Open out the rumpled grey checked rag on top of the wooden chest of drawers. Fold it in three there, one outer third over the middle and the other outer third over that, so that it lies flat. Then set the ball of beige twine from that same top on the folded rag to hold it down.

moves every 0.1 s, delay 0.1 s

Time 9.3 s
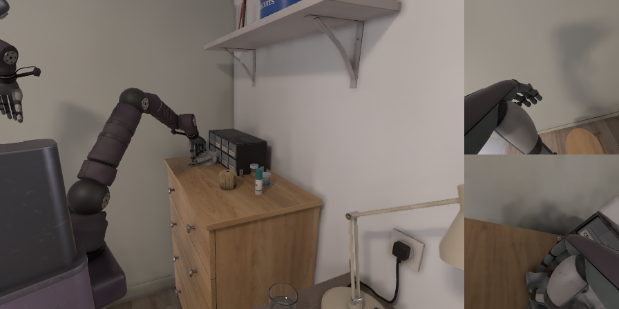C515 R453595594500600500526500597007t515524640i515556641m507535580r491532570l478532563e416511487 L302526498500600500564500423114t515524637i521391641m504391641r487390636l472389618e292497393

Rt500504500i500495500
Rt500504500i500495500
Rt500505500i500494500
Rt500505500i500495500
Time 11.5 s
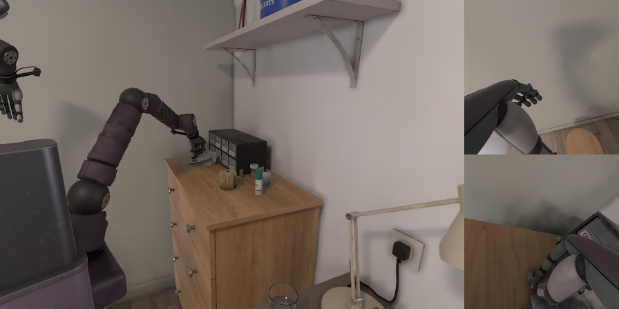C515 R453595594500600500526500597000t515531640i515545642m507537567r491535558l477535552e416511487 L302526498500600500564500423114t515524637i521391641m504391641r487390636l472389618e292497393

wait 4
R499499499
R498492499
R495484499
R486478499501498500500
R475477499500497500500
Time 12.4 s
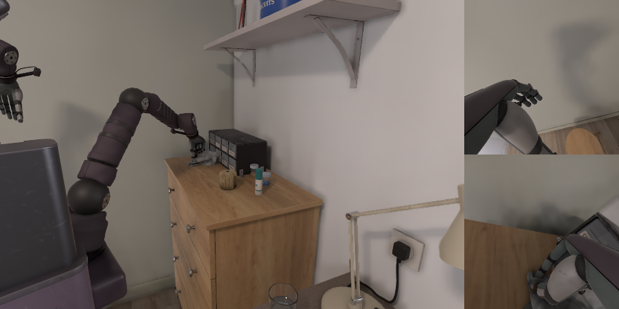C515 R453594594500600500526500597000t515531640i515545642m507538566r491537557l477535552e416510487 L302526498500600500564500423114t515524637i521391641m504391641r487390636l472389618e292497393

R466480500500495500500
R462485500500495500500
R463488500500495500500
R468490500500495500500
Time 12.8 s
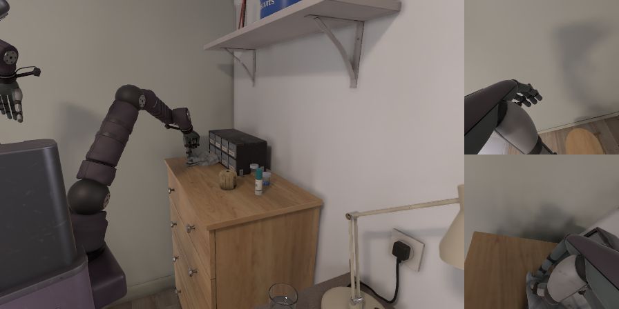C515 R445588595500600500523500597000t515531640i515545642m507538566r491537557l477535552e414508484 L302526498500600500564500423114t515524637i521391641m504391641r487390636l472389618e292497393

R478493499
R488496499
hold
hold
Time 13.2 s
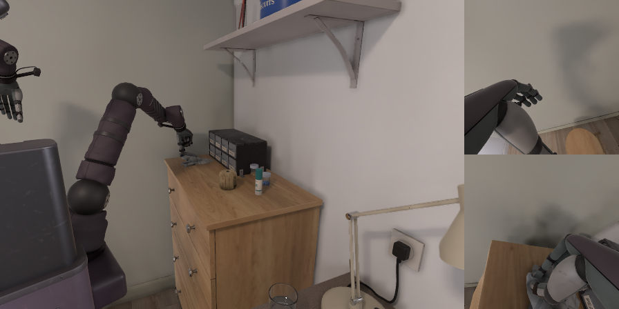C515 R436585595500600500518500598000t515531640i515545642m507538566r491537557l477535552e412506482 L302526498500600500564500423114t515524637i521391641m504391641r487390636l472389618e292497393

hold
R496497493500495501500
R493496487500489500500
R490495479500483500500
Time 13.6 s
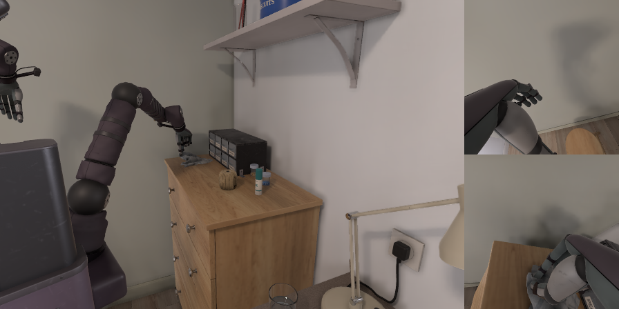C515 R435585594500600500515500599000t515531640i515545642m507538566r491537557l477535552e412506482 L302526498500600500564500423114t515524637i521391641m504391641r487390636l472389618e292497393

R488495474501478500500
R489495471500476500500
R490495470500475500500
R492495469500475501500
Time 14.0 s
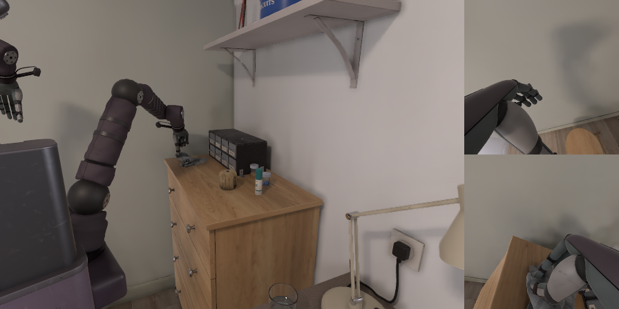C515 R432584587501600500493500600000t515531640i515545642m507538566r491537557l477535552e415503476 L302526498500600500564500423114t515524637i521391641m504391641r487390636l472389618e292497393

R494496468500474501500
R497496468500474500500
R499496467500474500500
R503497466500474500500
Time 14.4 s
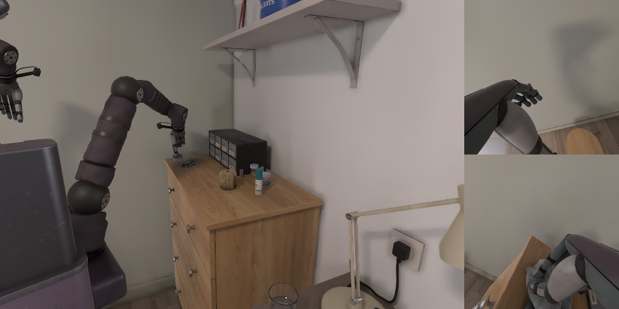C515 R430583577500600500466500594000t515531640i515545642m507538566r491537557l477535552e417501471 L302526498500600500564500423114t515524637i521391641m504391641r487390636l472389618e292497393

R506497465500474501500
R509498464500474501500
R511499463500474501500
R513500462500474500500
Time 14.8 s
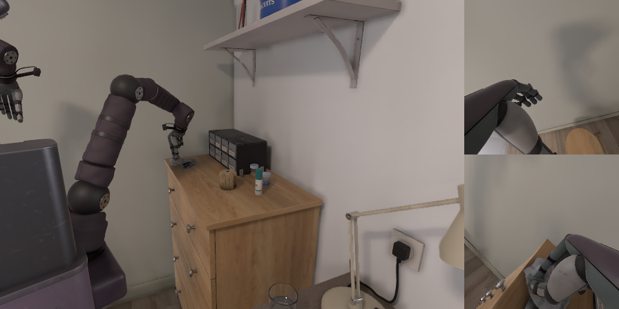C515 R431583568500600500444500583000t515531640i515545642m507538566r491537557l477535552e418500467 L302526498500600500564500423114t515524637i521391641m504391641r487390636l472389618e292497393

R516500460500474500500
R519501457500474500500
R521502454499474500500
R525504451499475500500
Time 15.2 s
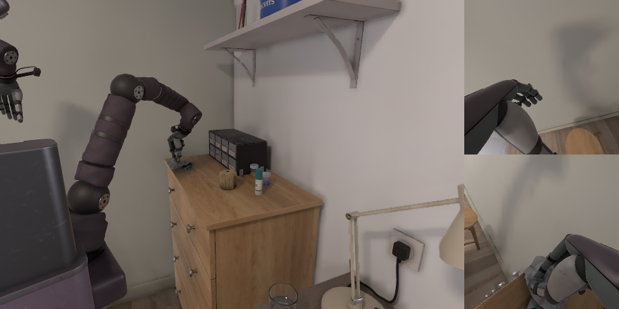C515 R436584555500600501421500562000t514531640i515545642m507538566r491537557l477535552e419500465 L302526498500600500564500423114t515524637i521391641m504391641r487390636l472389618e292497393

R527506448499475500500
R530507446499476500500
R530508445499477500500
R530508445499479500500
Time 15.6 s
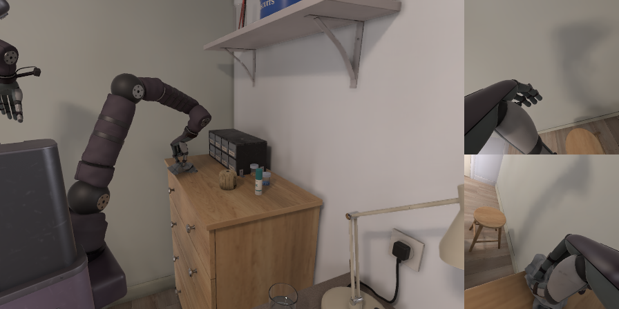C515 R445586539500600501408500538000t514531640i515545642m507538566r491537557l477535552e420500464 L302526498500600500564500423114t515524637i521391641m504391641r487390636l472389618e292497393

R530509445499481500500
R530509445499483500500
R529509447499484500500
R525508453500487500500
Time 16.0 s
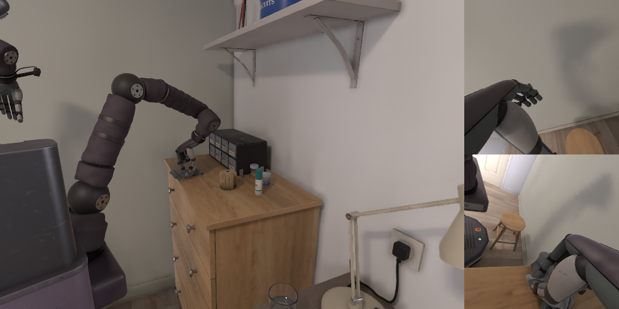C515 R453588524500600500402500521000t514531640i515545642m507538566r491537557l477535552e421499462 L302526498500600500564500423114t515524637i521391641m504391641r487390636l472389618e292497393

R520506462500490500500
R513504475
hold
R503500494499499500500
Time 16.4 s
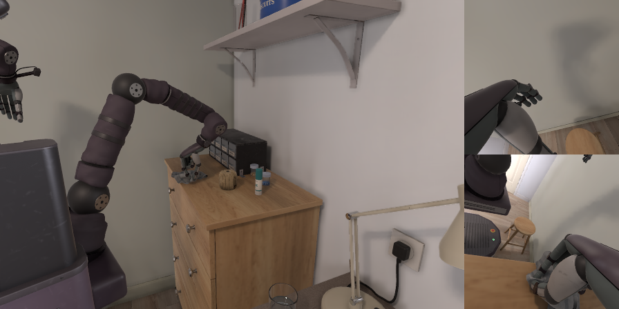C515 R460591511500600501400500508000t514531640i515545642m507538566r491537557l477535552e422499461 L302526498500600500564500423114t515524637i521391641m504391641r487390636l472389618e292497393

hold
hold
hold
R507500495500501500500
R514501491500502500500
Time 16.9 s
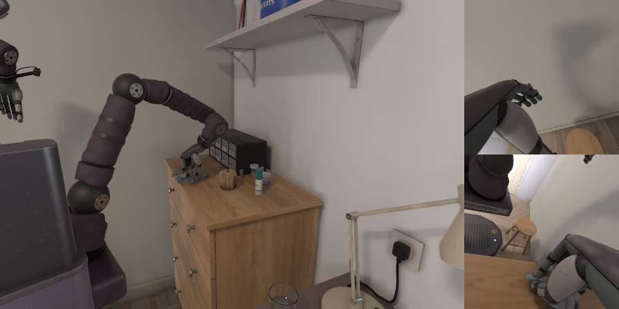C515 R461591510500600500400500508000t514531640i515545642m507538566r491537557l477535552e422500462 L302526498500600500564500423114t515524637i521391641m504391641r487390636l472389618e292497393

R521503486500503500500
R523505484500504500500
R522506483500504500500
R518506484500504500500
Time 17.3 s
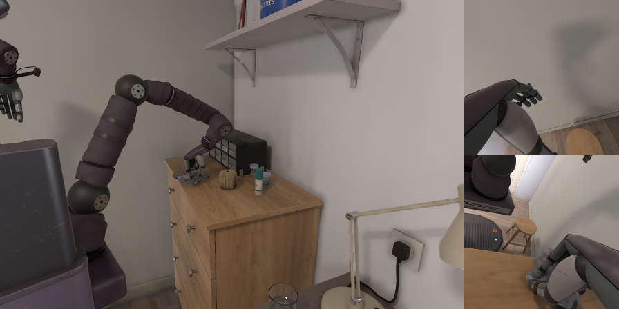C515 R466592507500600500401500510000t514531640i515545642m507538566r491537557l477535552e424501463 L303526498500600500564500423114t515524637i521391641m504391641r487390636l472389618e292497393

R511504488
R506502492
hold
hold
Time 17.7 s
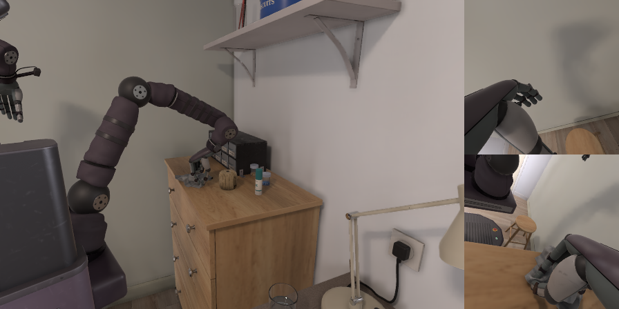C515 R471594503500600500401500514000t514531640i515545642m507538566r491537557l477535552e425502465 L303526498500600500564500423114t515524637i521391641m504391641r487390636l472389618e292497393

hold
Rt502519494
Rt502511496i502490494m500499502r500498503l501499502
Rt501497499i500509498m500499504r500496508l501498505
Rt501486499i499521498m499498512r500499509l501496508
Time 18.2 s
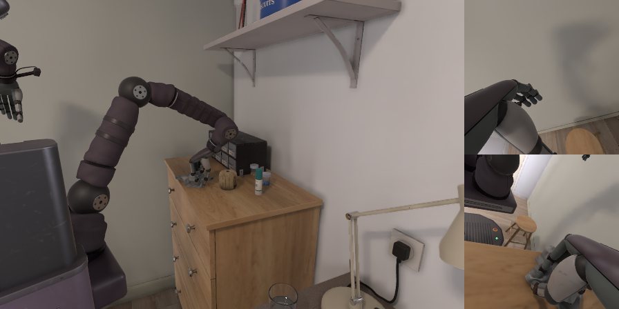C515 R471594503500600500401500514000t514531640i515546642m507537567r491535559l477535553e425502465 L302526498500600500564500423114t515524637i521391641m504391641r487390636l472389618e292497393

Rt501484500i499522499r500499508l501497507
Ri500516500r500499506l500499506
Ri501505501m500500503
Rt500499500
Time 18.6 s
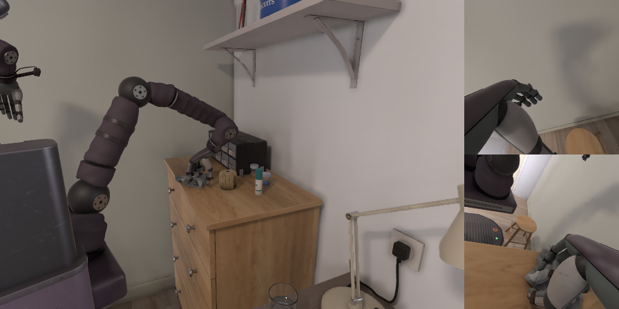C515 R471594503500600500401500514020t515517639i515568640m506536578r491533569l478531562e425502465 L302526498500600500564500423114t515524637i521391641m504391641r487390636l472389618e292497393

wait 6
R500497499
R500488499
R500475499501501500500
R502459499501502500500
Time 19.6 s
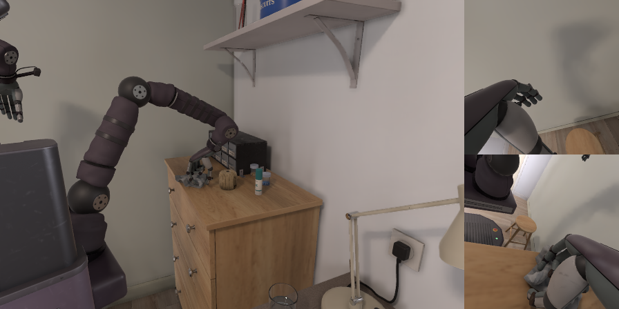C515 R471592503500600500401500514021t515516639i515568641m506535579r491532570l478532563e425502465 L303526498500600500564500423114t515524637i521391641m504391641r487390636l472389618e292497393

R507448498500504500500
R518446498500509500500
R530450497500515500500
R541461496500520500500
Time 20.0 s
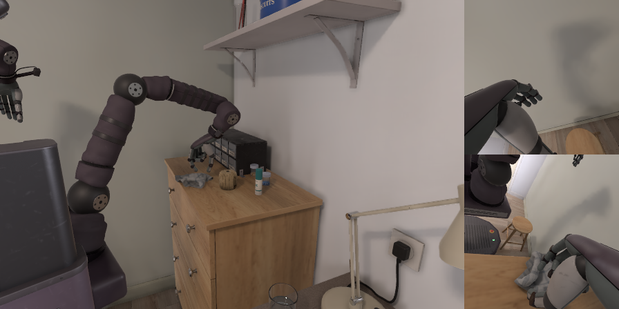C515 R473579503500600500402500518021t515516639i515568641m506535579r491532570l478532563e424500461 L302526498500600500564500423114t515524637i521391641m504391641r487390636l472389618e292497393

R547471495500523500500
R550480495500524500500
R549487495500523500500
R542492496500520500500
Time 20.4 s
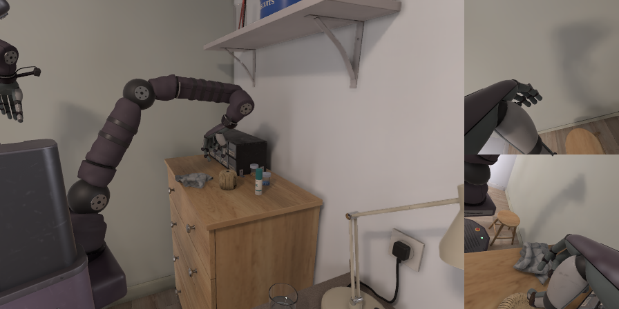C515 R488568502500600500409500543021t515516639i515568641m506535579r491532570l478532563e428504466 L303526498500600500564500423114t515524637i521391641m504391641r487390636l472389618e292497393

R533495496500516500500
R520497497
R510498498
hold
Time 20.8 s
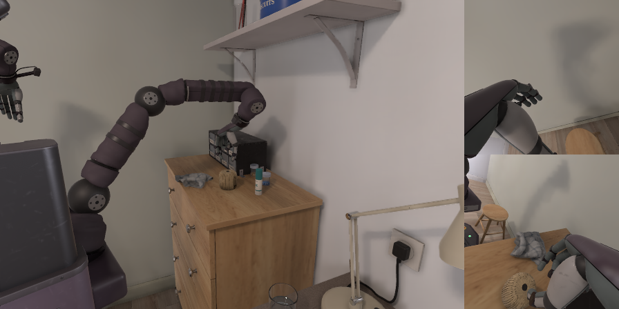C515 R498567501499600500418500557021t515516639i515568641m506535579r491532570l478532563e435509470 L303526498500600500564500423114t515524637i521391641m504391641r487390636l472389618e292497393

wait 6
R499500499
hold
hold
hold
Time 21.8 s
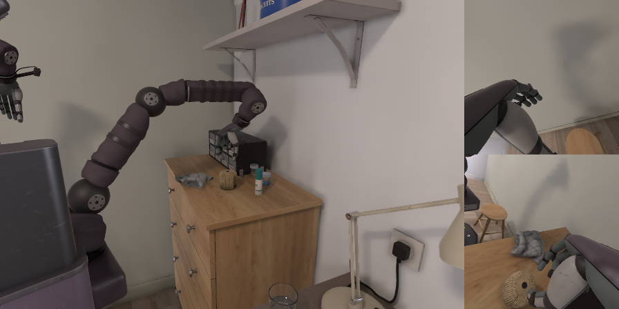C515 R499567501500600500418500557021t515516639i515568641m506535579r491532570l478532563e436510470 L303526498500600500564500423114t515524637i521391641m504391641r487390636l472389618e292497393

hold
Rt500496501i500506501m500500505r500500501
Rt500484502i501519502m499502523r499499516l500497507
Rt500473501i504533501m498533551r498514545l498499533
Rt500466497i505534498m498557552r497549561l493529558
Rt500474496m499566535r497575546l492571550
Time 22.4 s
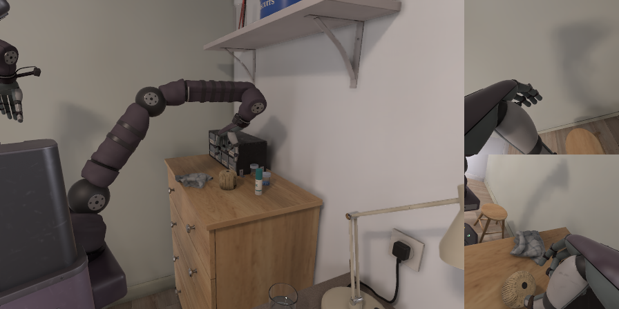C515 R499567501500600500418500557048t515501642i517587643m505540607r490531590l478528574e436510470 L303526498500600500564500423114t515524637i521391641m504391641r487390636l472389618e292497393

Ri502510498m500537510r499554520l494573523
Rm500522501r500525502l499550496
Rr500512499l503515494
R499500499500501500500t500505502i500493500m500495500r499496499l503500498
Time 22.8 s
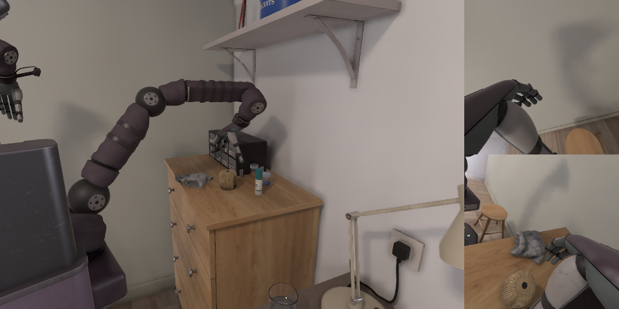C515 R499567501500600500418500557114t515475637i521609640m504603641r488600637l469603622e436510470 L303526498500600500564500423114t515524637i521391641m504391641r487390636l472389618e292497393

R499509496500502500500t500511502i500487500m500488500r499496499l502494500
R498520494500504500500t500510502i500488500m500488500r500489500l501495500
R498531492500504500500i500495500l500495500
R498537493500504499500t500505500i500495500m500497500l500496500
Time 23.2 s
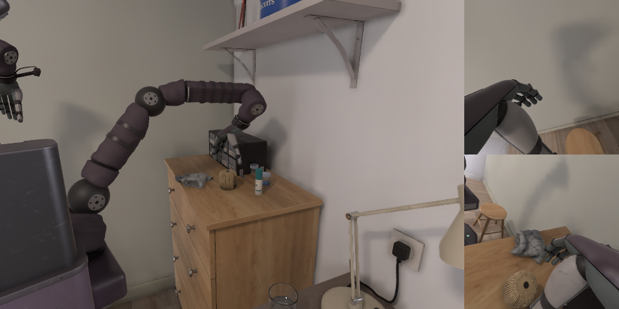C515 R499569501500600500419500559097t515485640i521598640m504596641r487598636l472601621e436509470 L303526498500600500564500423114t515524637i521391641m504391641r487390636l472389618e292497393

R498541495t500505501i500497500m500499500r500499500l500497500
R498542497t500503500m500499500
R499539498501501500500t500505501i500497501m500498500
R499532499t500499500i500499500m499500500
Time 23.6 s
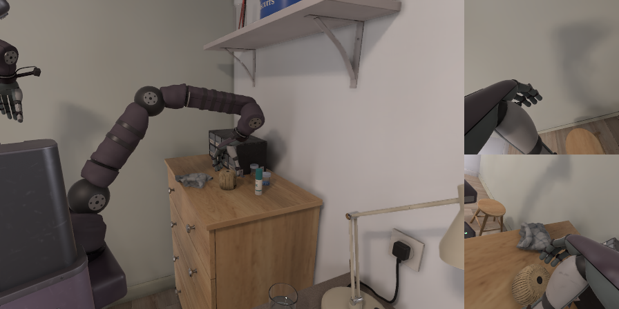C515 R498582499500600500421500562089t515490640i521594640m504594641r488594636l473597621e435509470 L303526498500600500564500423114t515524637i521391641m504391641r487390636l472389618e292497393

R499521499t500505501i500496500m500498500
R499511499500500500500t500498499i500501500m500501500
Rt500499499
Rm500501500
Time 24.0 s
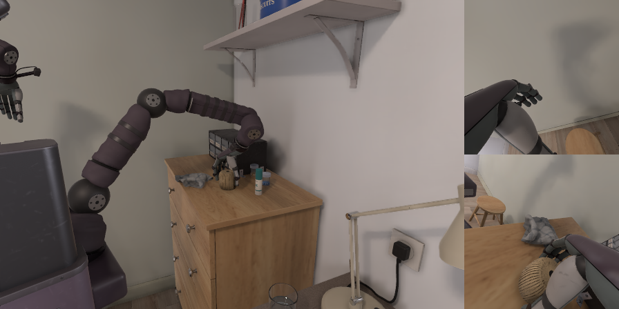C515 R498590499500600500422500562084t515493641i520591641m504593641r488594636l473597621e436511472 L303526498500600500564500423114t515524637i521391641m504391641r487390636l472389618e292497393

hold
hold
Rt500505500i500496500m500495500r500495500l500495500
hold
Rt500505500m500495500r500495500l500495500
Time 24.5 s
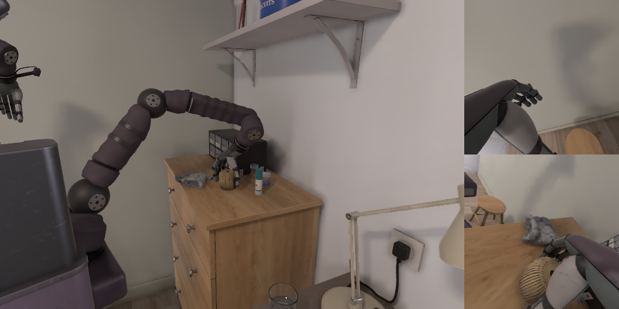C515 R498590499500600500422500562083t515493640i521591641m504591641r488591636l473594621e437511472 L303526498500600500564500423114t515524637i521391641m504391641r487390636l472389618e292497393

Rt500505500i501496500m500495500r500495500l500495500
Rt500505500i501496500m500495500r500495500l500495500
Rt500505500i500495500m500495500r500495500l500495500
Rt500504500i500495500m500495500r500495500l500495500
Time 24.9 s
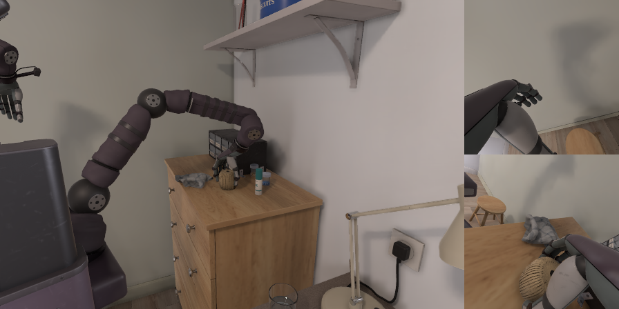C515 R498590499500600500422500562072t515499640i521586641m504585641r488585636l473588621e437511472 L303526498500600500564500423114t515524637i521391641m504391641r487390636l472389618e292497393

Rt500504500i500495500m500499500r500495500l500495500
Rt500498500i500495500r500495500l500495500
Ri500495500r500495500l500495500
Rt500504500i500498499m500498499r500497500l500498500
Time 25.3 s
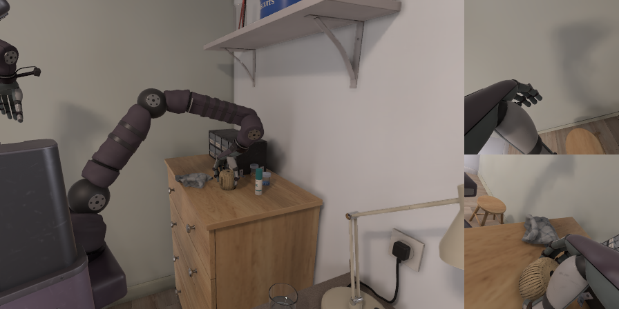C515 R498590499500600500422500562068t515499640i521581641m504584641r488579636l473581621e437511472 L303526498500600500564500423114t515524637i521391641m504391641r487390636l472389618e292497393

Rt500513500i500497499m500496499r500499500
Rt500519500i499495499m500495499r500498499
Ri499493499
Rt500517499i499491499m500493499l500498500
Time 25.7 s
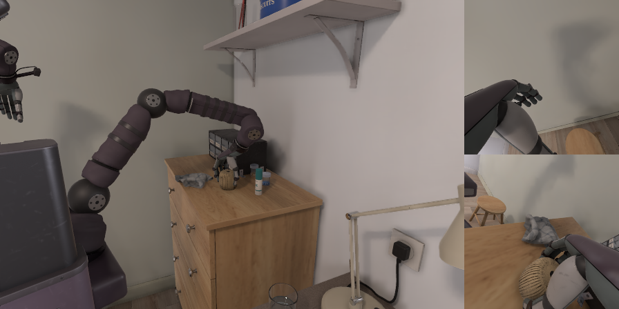C515 R498590499500600500422500562065t516502640i521581641m504583640r487579636l473580621e437511472 L303526498500600500564500423114t515524637i521391641m504391641r487390636l472389618e292497393

hold
Rt499516499
Ri500491499
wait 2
R500489498
R499480496500502500500
